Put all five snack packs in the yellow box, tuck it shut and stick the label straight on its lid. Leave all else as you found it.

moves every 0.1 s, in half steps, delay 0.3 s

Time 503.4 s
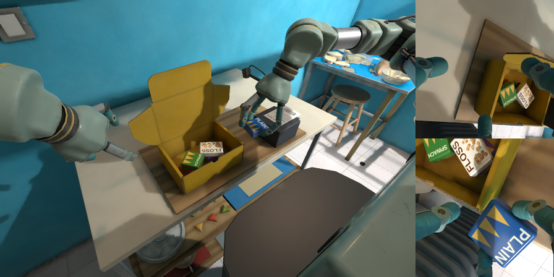C543 R527592362458590486584544531063t500462646i535520647m466520647e620544384 L445579329500582557501443582086t500551647i544475647m456475647e418551233

R401494461502544508500m507498499
R395504470500542510500
R390512476499542512500i493498499
R389520482498540513500
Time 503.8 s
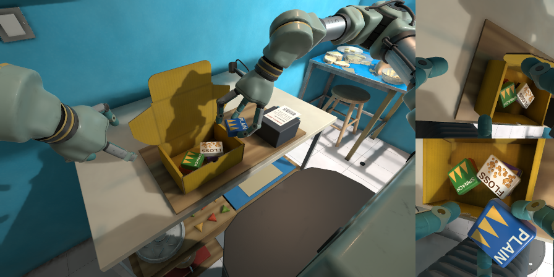C543 R513588356454589496588546512062t500462646i534519647m465519647e607538386 L445580329500582557501443582086t500551647i544475647m456475647e418551233

R400528487498538513500m508498498
R416536491500536514500
R440536496499530512500i492499498
R462532496500522510500
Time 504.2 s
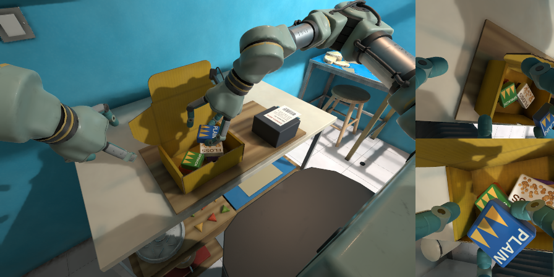C543 R491592353449585510584552488061t500462646i534519647m466519647e580539384 L445580329500582557501443582086t500551647i544475647m456475647e418551233

R481518499500512507500m508499498
hold
Ri491499499m509499499
hold
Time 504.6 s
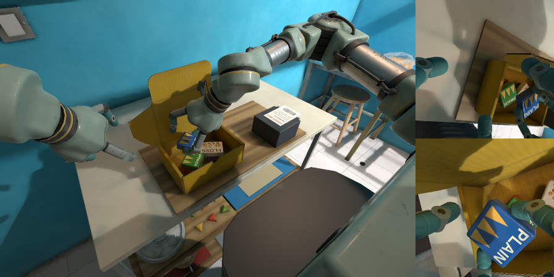C543 R482598352446582517579557476061t500462646i534518646m466519646e571543382 L445580329500582557501443582086t500551647i544475647m456475647e418551233

hold
hold
hold
R504498501m510499498
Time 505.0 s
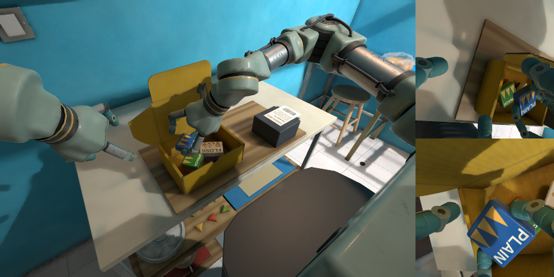C543 R481598352445582518578558475061t500462646i534519647m466519647e571544383 L445580329500582557501443582086t500551647i544475647m456475647e418551233

Ri490500498
hold
Rm510499498
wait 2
R503508499
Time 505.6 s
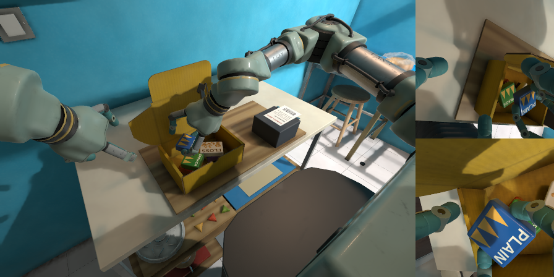C543 R482598352445582518578558475061t500462646i533519647m466519647e571544383 L445580329500582557501443582086t500551647i544475647m456475647e418551233

R500520500i490498498
R497536501m511499498
R494542501
R496542502i489498498
R497536501
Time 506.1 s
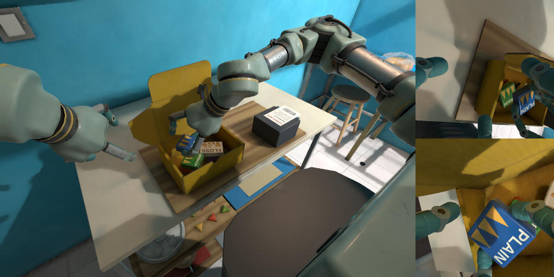C543 R481600352445582518578558475061t500462646i533519647m466519647e570546383 L445580329500582557501443582086t500551647i544475647m456475647e418551233

R499526502m511498497
R500518500
hold
R501502498
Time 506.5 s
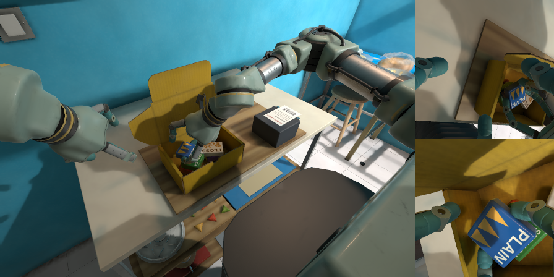C543 R480608353445582518578558475061t500462646i533519647m467519647e569551383 L445580329500582557501443582086t500551647i544475647m456475647e418551233

hold
Ri488498498
Rm511498498
Rt500495500i492500498m507500498 Lt500502500i502499500m499499500
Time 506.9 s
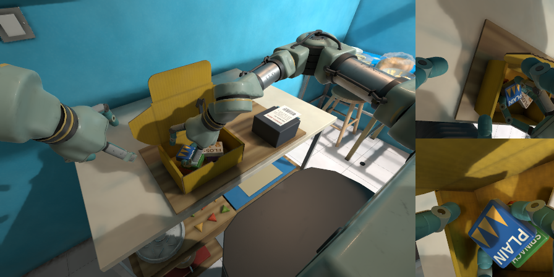C543 R480609353445582518578558475061t500462646i534519647m467519646e569552383 L445580329500582557501443582086t500551647i544475647m456475647e418551233

R503496499t500487500i501505499m499505499 L506496499498496496500
R503494499t500486500i505508499m494508499 L508494498497490491500t500502500
Ri507508500m493507500 L512490496495484487500
Ri508505500m492505500 L516490494494480484500
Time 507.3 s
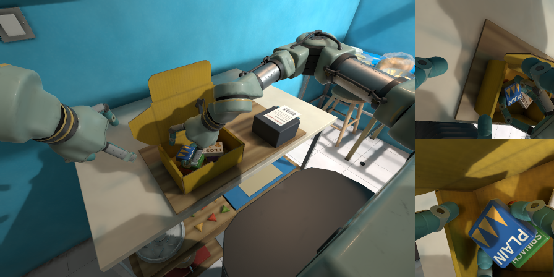C543 R480610353445582518578558475066t500457647i534521646m466521646e569552383 L445580329501582557500443582088t500552647i545474647m455474647e418551233

R506494499i508501500m493501501 L521488490491478482500
R506488499500502500500 L525488485490474479500e503484514
R508470498498502499500i503499500m497499500 L530486481490470476500
R514450497496504499500e510464500 L532488478488468475500m499500500
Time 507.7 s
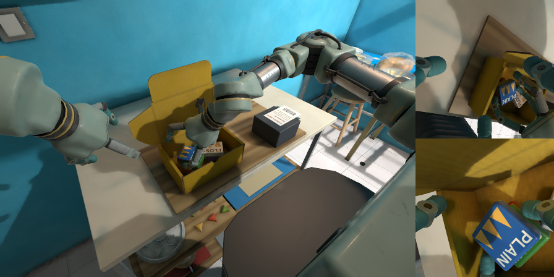C543 R480609353445582518578558475086t500448646i541528646m458528646e569552383 L447579328502584555488446583089t500553647i546474647m455474647e418551234

R528428498490510500500 L536490476486466474500
R546416500484518502500 L535492473484464474500
R569414506477528501500 L534496475484464474500
R590420510471534500500 L532500478484464474500
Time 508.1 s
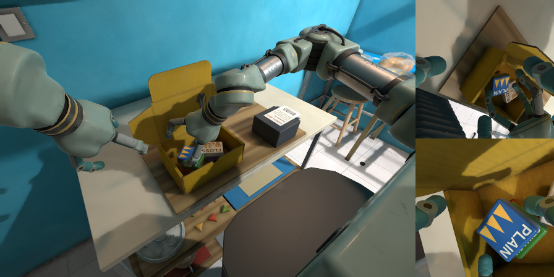C543 R482602353446582517577557472089t500447646i545527646m455527646e571547383 L452577324505587549463456582089t500553647i546474647m454474647e418548236

R610434517468540500500 L526502491484464477500
R622448520467542499500 L519502504484464477500
R628460525467544499500 L511500520483464479500
R630466530466544496500 L504500529485466480500
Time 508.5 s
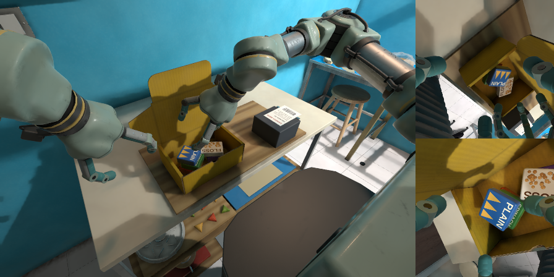C543 R493590354448584515571552453090t500447646i545527646m454527646e579541385 L457577320508590543443469576089t500553647i546474647m454474647e418547238

R624472538463546494500 L498498545486466481500
R613474548462548491500 L492498558487468484500
R590474564459550489500e594506486 L490498568487468484500
R562476579461552486500e564496488 L488500571486470485500
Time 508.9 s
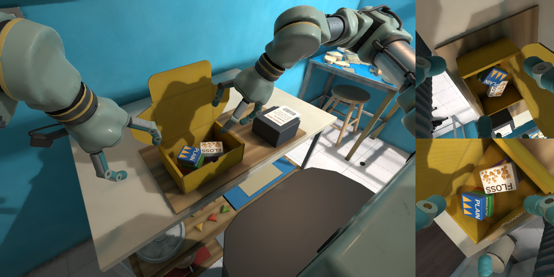C543 R517582359452587510553538424090t500447646i545527646m454527646e606541386 L458578325512593535423486562089t500553647i546474647m454474647e419547246

R522476595464550485500 L490500571487472487500
R486480599467546485500 L491502566489474488500
R453486594470542487500 L497506558492478490500
R433496578476538489500 L500512546493482493500
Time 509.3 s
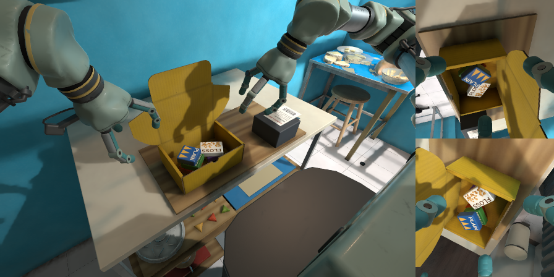C543 R530579372461592502528514405090t500447646i545527646m454527646e620542384 L456578337515594530412499547089t500553647i546474647m454474647e421546258

R428512553482532490500 L506516533496486495500
R435522528487524491500 L508516524498490496500
R453526509492516494500 L510514517499494497500
R469524496 L512512511498496499500
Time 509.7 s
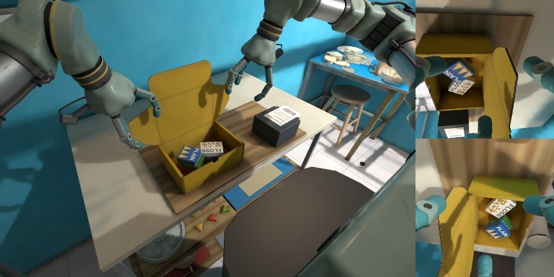C543 R520578386467594495506497400090t500447646i545527646m454527646e608540386 L456580346517595527407506537089t500553647i546474647m454474647e424546267

R486516493500504500500
hold
hold
hold
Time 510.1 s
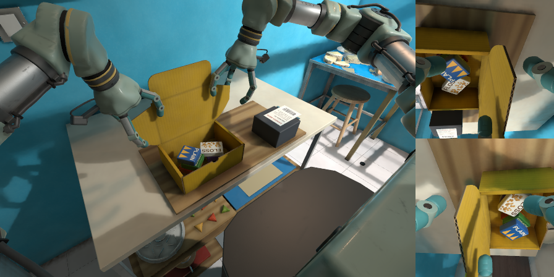C543 R514583387470595493498492400090t500447646i545527646m454527646e600542387 L457583349517595526406508533089t500553647i546474647m454474647e425548270

hold
hold
hold
R499498497 L499498497
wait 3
R501496498
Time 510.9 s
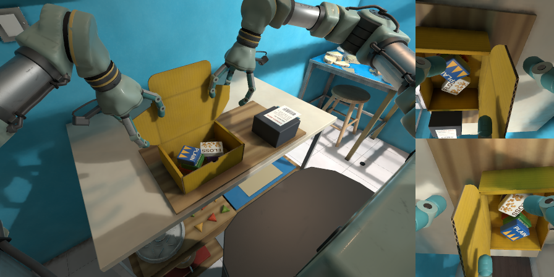C543 R513583387469595494498493400090t500447646i545527646m454527646e600542387 L457583349517595526406508533089t500553647i546474647m454474647e425548270

hold
R499496497497504501500 L503496499500498500500
R496496492497508501500 L509496501499492497500
R492496487496516499500 L514494505498484496500
R488494485494524498500 L520494506497476493500
R488494482491532499500 L523494506496468492500
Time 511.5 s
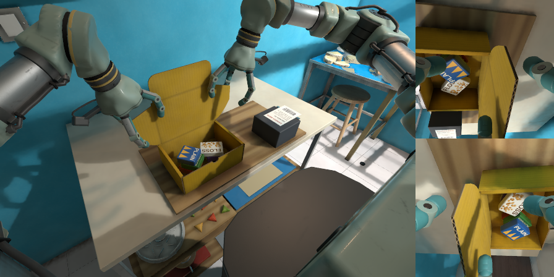C543 R513583387469595493496492400090t500447646i545527646m454527646e600542387 L458583349517595527406508532089t500553647i546474647m454474647e425548270

R487494479491538499500 L525494502496462492500
R490496476493540500500 L524494500496458495500
R494496474496544499500 L527496496496456495500
R495496472496546499500 L528496495498456496500
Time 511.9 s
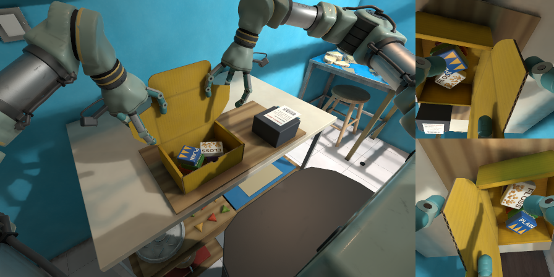C543 R511582384469595494479487403090t500447646i545527646m454527646e598542387 L461582350516595527402513515089t500553647i546474647m454474647e426548272

R496496471496546499500 L529496496499454494500
R493496471494546498500 L529496496499454494500
R491494470493546500500m497499500 L530496499497454493500t500497500m498500499
R488494468491544499500m497499501 L533496501496456492500
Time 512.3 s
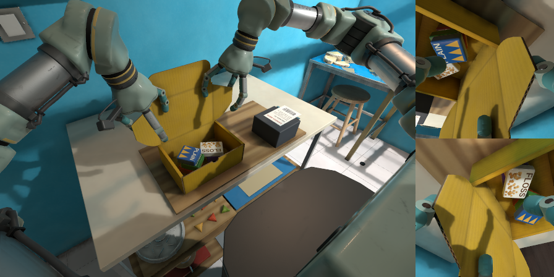C543 R509582380468595500455485412090t500446646i545527646m456527646e596543387 L465582350511595529402515489090t500555647i546474647m455474647e427549274

R484496467491542499500t500502501 L537496503496458492500m497499499
R481496468489538498500 L539496507494462491500t500497500m496499500
R475496466491534499500t500503500m497500500 L541496511493468493500
R472496466492526497500 L540496515495474494500m496499500
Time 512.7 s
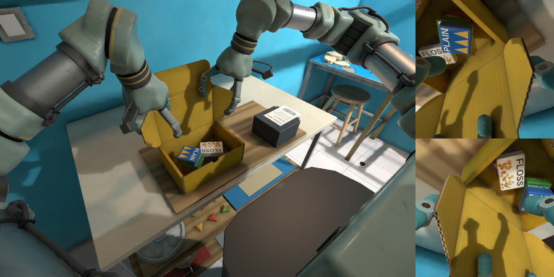C543 R507581376469595504433482428090t500446647i545527646m455526647e592542387 L470581350507595530409518463089t500554647i546474647m456474646e428549278

R469496467494516498500t500503500m496501500 L539496517496484495500
R472496474496508499500t500503500 L535496516499490494500
R479496481 L527496514t500497500
Rm498502499 L515496506501500498500
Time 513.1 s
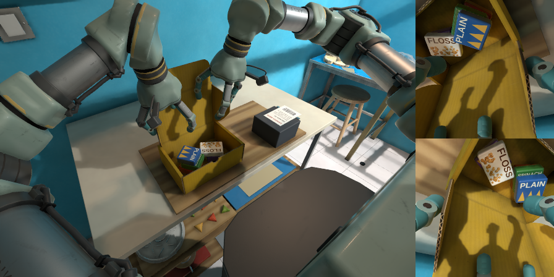C543 R503581370472596505422480441090t500446647i545527646m454525647e585541386 L477581352506596528417520448090t500553647i546474647m454474646e432548284

R504498501m499502499 L499496497m498499500
R518498510502496501500 L483498486503506502500
R530498520503490502500 L470498480502510504500
R535498526505480503500m501500500 L461500476504520505500m501500501
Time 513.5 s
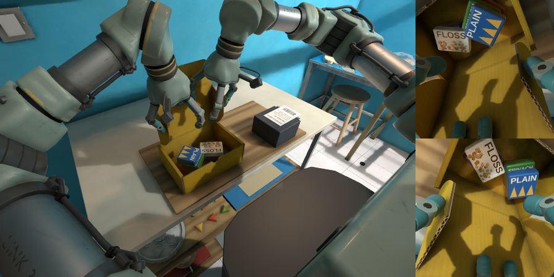C543 R500581368471596504421479442091t500447647i545527646m453527647e582541385 L480581354507596528418522447091t500553647i546474647m453473646e434548287

R537498530507468505500m502499500 L458498476505530506500
R536496532508458506500 L457496478508542506500m502501500
R534490533507450507500t500501499 L460490480509550504500
R530476527507444512500t500500499 L464476482512556501500t500501500
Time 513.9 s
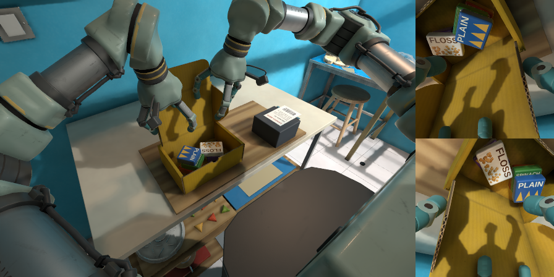C543 R505581372469595503428479434090t500448647i545527646m453527646e589542386 L474581351507595530413520456090t500552647i546474647m453473647e430549281

R526460522504440515500t500498500 L469460481516558498500
R521440519503440521500 L475440488522560496500t500502500
R514422519504442527500 L477422494526560494500
R502412526503444531500 L476412508530558491500
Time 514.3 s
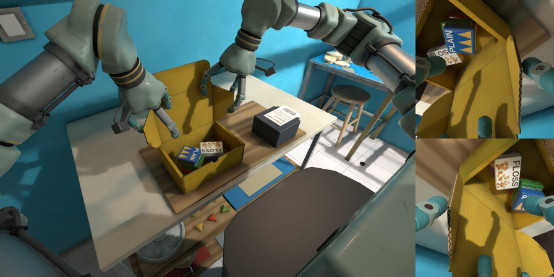C543 R510579377465594498450479416089t500449646i545527646m454527646e597543387 L468579348515594532404521482089t500551647i546474647m454474647e427549274

R486412534504446534500 L473410522533554491500
R472424544503452531500 L469422539532548493500
R459438550505460528500 L467440555528538495500
R454458546505472521500 L471458560521528497500
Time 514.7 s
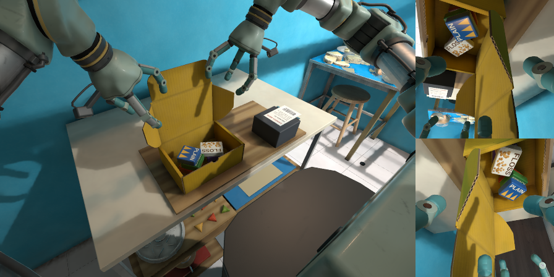C543 R511564382452586483489475404090t500447647i545527646m454527646e603542387 L464564349533586539406525525089t500553647i546474647m454474647e424547267

R455476537504482515500 L479476556514516497500
R466488525 L489490541507508500500
hold
L501496506
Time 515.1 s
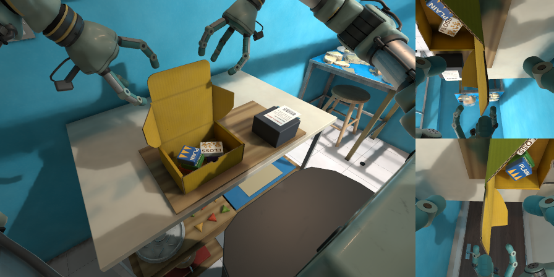C543 R503556390445579475512477403090t500447647i545527646m454527646e597540386 L458556359543579543414523545089t500553647i546474647m454474647e427544273

hold
hold
hold
R497506498t500505500i496497500m504497500 L503506502t500495500i496502500m504502500
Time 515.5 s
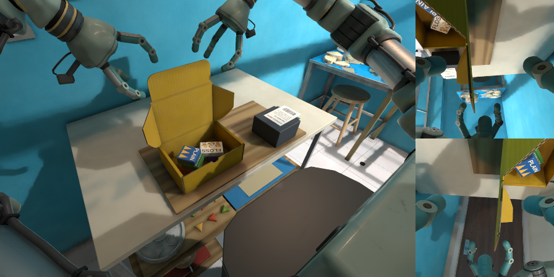C543 R501555391444579474514478403090t500447647i545527646m454527646e594540386 L458555362544579543414522547089t500553647i546474647m454474647e428544275

R491514496498498499500 L507514507498502499500
R482524490499496497500t500505500i496497500m504497500 L515524513498506499500t500495500i496502500m504502500
R475526488501492498500i496498500m504498500 L519526518499510502500t500499500i499501500m502501500
R470526484506484499500t500512499i485491498m515492498 L526526522501514506500t500492499i490506499m510506499
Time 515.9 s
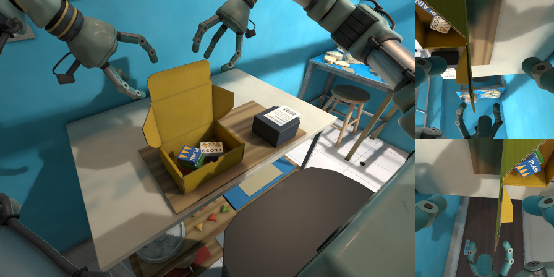C543 R500556391444579474514478403083t500451647i543525646m457525646e594540386 L458556362544579543414522547083t500549647i543475647m457475647e428544276

R467520480510478500500t500504500i495497500m506497500 L530520523505520511500t500498500i498501500m502501500
R474512475517474504500t500498500i503502500m498501500 L532512517512524515500t500493499i491505499m509505499
R480504472525474510500i507504501 L532504510518528520500t500503500i502498500m497498500
R491500470534474518500t500497500 L530500499528526524500t500503500i503498500
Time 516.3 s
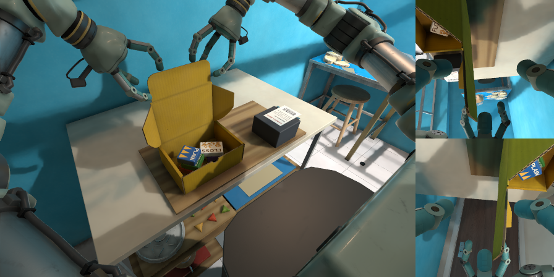C543 R495561389447580471521480404062t500459646i533519646m467519646e588541386 L462561366545580540418520553070t500544646i537479646m463479646e430546280

R500498471539476524500 L528498490534524528500
R509498470541476528500 L525498481540522530500
R510500471544478528500 L525500478542522531500
R510504471543480529500m499502501 L523504480540522530500
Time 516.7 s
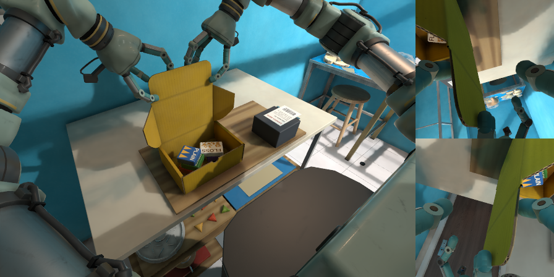C543 R492562385444580477537499407075t500454646i540523646m461522646e589542386 L467562367541580544426501567075t500546646i539476646m461478646e430547280

R508510474541480528500m500503501 L521510483541520528500i500502500
R509516477538480533500i500497500 L518516484545520523500i500503500
R509520480536480536500i499496500m501504500 L516520484549518521500i500504500m500497501
R508522481536482539500 L513520485550518519500i500504500m501497501
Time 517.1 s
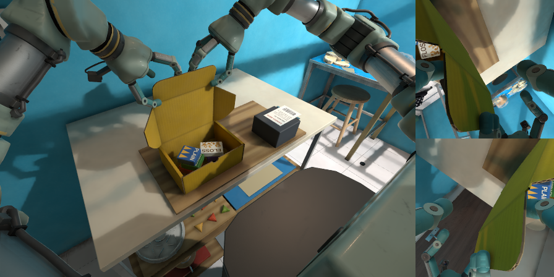C543 R494562381433574489545529416077t500454646i540526646m459521647e598547388 L470562364534574558437471573077t500546646i540474646m460479646e426551273

R508520481536484539500i499496500 L515520486549516521500i500504500m502497500
R508520481539486531500i500496500m503503500 L513518487544514525500i500504500m503497500
R507518483539490524500 L513518487536510529500
R506516485541494514500 L513516492528506534500
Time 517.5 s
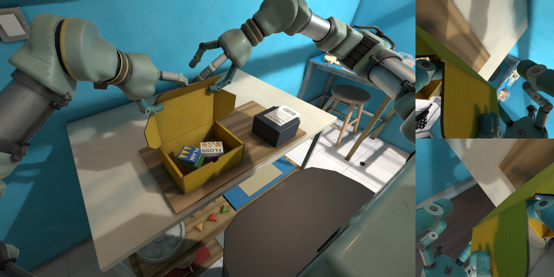C543 R495565378419559496544556430077t500454646i539524646m458522647e607557388 L473565362532559574450444566077t500546646i540476646m458478647e422562265

R503516485539498507500m502504500 L513516492521504533500i501503501m502497500
R501516488535500502500i502498501 L511514495515500532500i502503501m502496500
R501516491530502499500i503499501m501505500 L509516497510498528500i503502501
R500516493524502497500i504499501m500505500 L506514499506496523500m500496500
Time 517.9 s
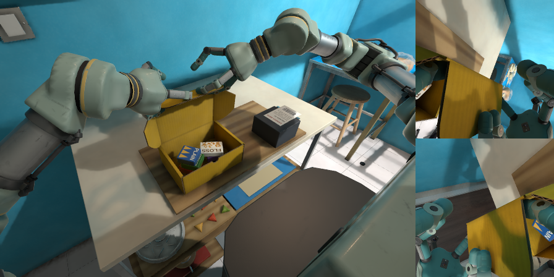C543 R496568375413550505540575448073t500454646i538522646m461522647e611561387 L475568361526550583465425556074t500546646i538478646m461478647e422567260

R499512494517504497500i504500500 L506512499503496517500
R499506497508502498500m499504500 Li504499500m499496500
R500500500498500499500i503501500 L500500500498500499500
R499494504486498500500i503501500m498504500 L496492502495502487500i504498500m498497500
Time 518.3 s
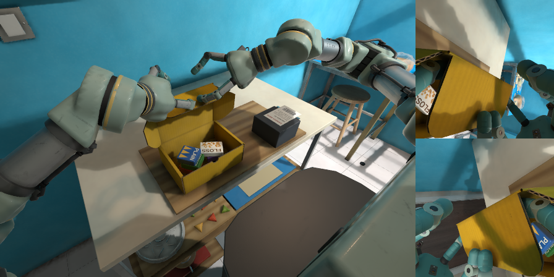C543 R496570374414549514540582459074t500454646i539521647m462523647e610561388 L476570360517549586476418552073t500546646i538480647m462477647e422566261

R500486510474498502500i502502500m498503500 L493486503492504476500
R499480512463498501500 L488480504488504465500i503498500
R501478513457500500500 L486478503484502460500i502499500m499500500
R503476514454504493500i499501500m500501500 L484476502478496458500i499499500
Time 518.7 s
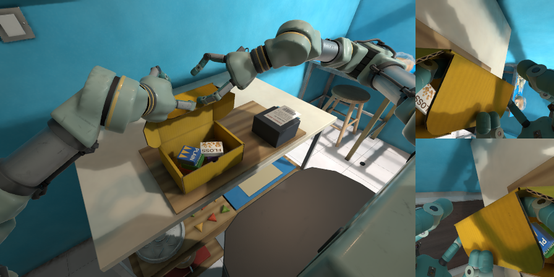C543 R495570374414550510540579455077t500454646i541522647m461525646e610561388 L476570361521550584472421554077t500546646i541478647m461475646e422566261

R506476516456510487500i498500500m500500501 L483476500473490462500i498500500m500501500
R512474515459516479500m501499500 L483472496465482469500m501502500
R517472514463522472500e480446501 L482470490461478476500
R525470517471524468500m501498500 L478472483461476483500i499500500
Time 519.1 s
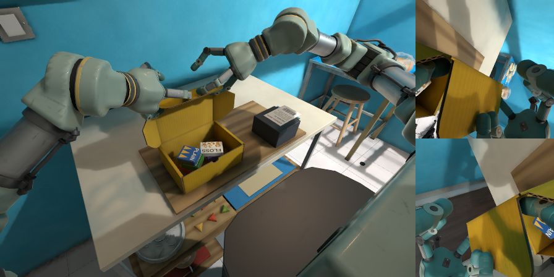C543 R496567377415553498541563435079t500454646i541523647m459526647e610561388 L473567361532553578453437562078t500546646i542477647m459475646e422566261

R533472520477524470500m501498500 L468474476463476490500
R541480525485520475500 L460480470473480494500
R544486528490514483500 L456484468481484496500
R541490528494510491500 L461490471488490497500
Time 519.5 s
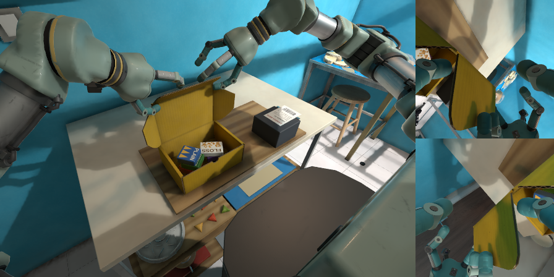C543 R499563380425566497540542419077t500454646i540523647m460524647e608551388 L469563359529566569438458566076t500546646i541477647m460476647e422557264

R533492520496506495500 L470492477
R521494512 L483494486497498501500
L491496492
hold
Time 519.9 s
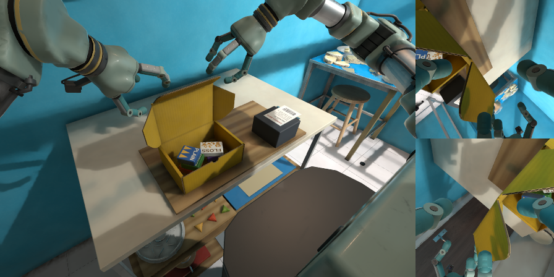C543 R506561385430572499537534414076t500454646i540523647m460523647e611548387 L462561354526572564432466565076t500546646i540477647m460476647e421553260

hold
hold
R499500502493494500500t500496500i503502500m496502500 L498500499498504492500t500505500i503498500m496498500
R500502507483488503500t500488500i510506500m490506500 L494500501498512484500t500512500i510494500m490495500
R500506514472482505500 L487504505496520473500m490495500
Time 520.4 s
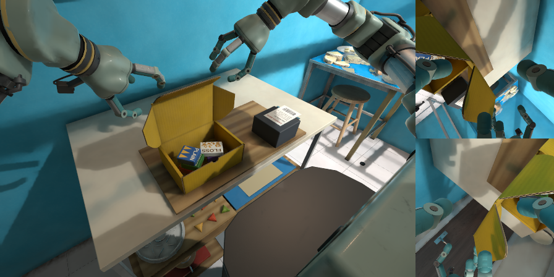C543 R508561386431572499537534413076t500454646i540523647m460523647e612547387 L460561353525572564432466565076t500546646i540477647m460476647e421552259

R501508520464476510500 L481508506496526466500
R501512523459472513500 L477512509496530456500
R501514523457470514500 L477516509498532453500
R500522517461474515500 L483522508500528457500
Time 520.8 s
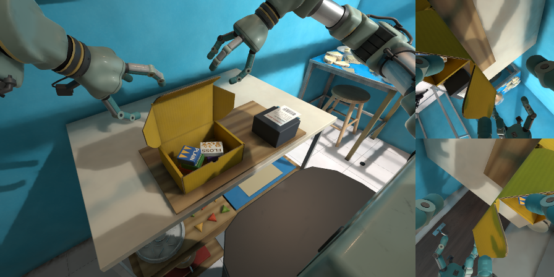C543 R507562388430569483544523413098t500443646i549528647m451529647e611551387 L459562354540569560435476572098t500557646i549471647m451472647e421556260

R498528511466480511500 L489528505500520464500
R498534499474490509500 L500534500498510474500
R500534493481498504500 L507532497496500481500
R498526484483508500500 L516526494494490484500
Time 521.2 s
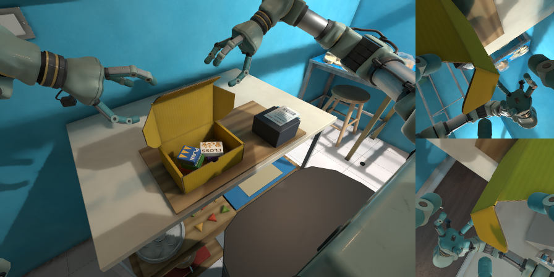C543 R507565391430556456556507418099t500442646i550529647m450529647e608559388 L456565356566556550444493583099t500558646i550471647m450471647e422564263

R499518480482514498500 L521518495491484484500
R496510478482516498500 L523510494490482486500
R495506475485516497500 L526506498492484487500
R489502473489512498500 L529504500494488491500
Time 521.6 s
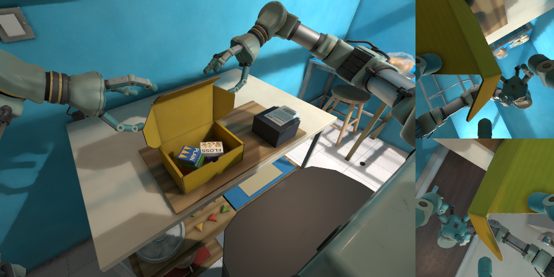C543 R507571389428550452555498416099t500442646i550529647m450529647e608565387 L458570355571550550441502581099t500558646i550471647m450471647e422570261

R488502472495510497500 L529502503496490495500
R485500473i500501500 L531500504496494499500
R484500474501504498500 L530500506497496501500
R486500478501504498500 L525498505499498502500i499500500
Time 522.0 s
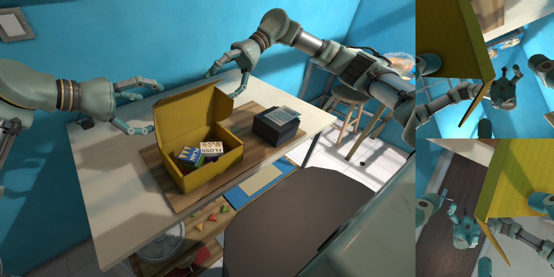C543 R505572385425548454548491413100t500442646i551528647m450529647e610568387 L462572356569548554435509576100t500558646i551471647m450471647e422573260

R490500483i499501500 L519500504499498502500
R493498488501502498500 L513498502i498500500
L507498500
hold
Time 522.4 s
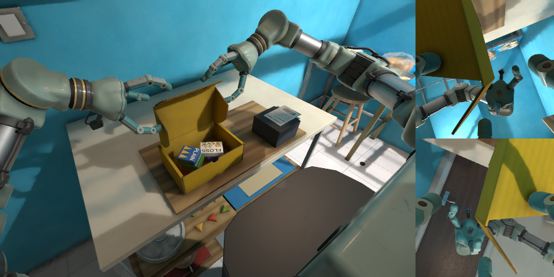C543 R502572382425549456545490411100t500442646i551529646m450529647e610568387 L466572357568549554434510574100t500558646i552471647m450471647e423573261

Ri498501500 Li497500500
hold
Li497500500
R501500491507498500500i497501501 L508498496503500507500
R503500485516496498500 L513500492504504515500i497499500
R504504473527492496500 L523502487508508527500
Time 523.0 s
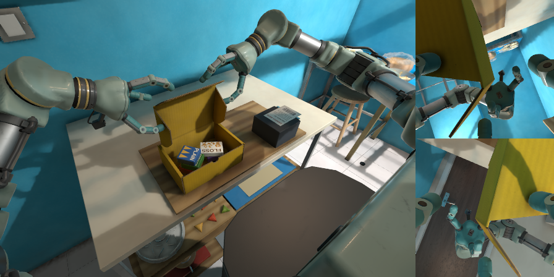C543 R502572381425550456545490411100t500442646i551529646m450529647e609567387 L467572357568550554434510574100t500558646i551471646m450471647e423573261

R506506466535488495500 L531506483507512536500
R507508458543486493500 L535508480510514543500
R508510457548484494500 L536510479510516546500i498500501
R508512457547486495500i499500500 L537512477513514545500
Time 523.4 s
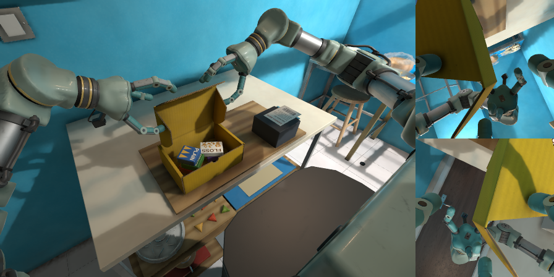C543 R502573379427555459548499412099t500442646i550529647m450529647e609565387 L469573356564555554435501576099t500558646i550471646m450471647e422570261

R508516460546488497500 L535516478514512543500i499501501
R510520461542490499500i500499500 L533520476513508541500
R510520463540494501500 L530520477516506537500
R511522466539496503500 L527522478515504535500i500501500
